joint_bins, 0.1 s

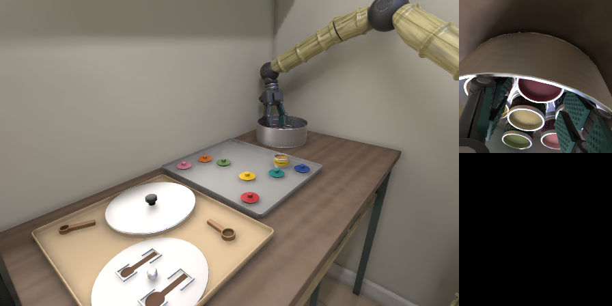R joints 132 35 -2 68 -11 -79 29, 769 -589 58, -23 30 -93, -77 -63 -1, 59. Torso joints 480. Base. Camera 547 555 408, 34 -85 -40, -93 -36 -1

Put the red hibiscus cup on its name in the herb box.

128 128 128 128 128 128 128 150 128 128 128 128
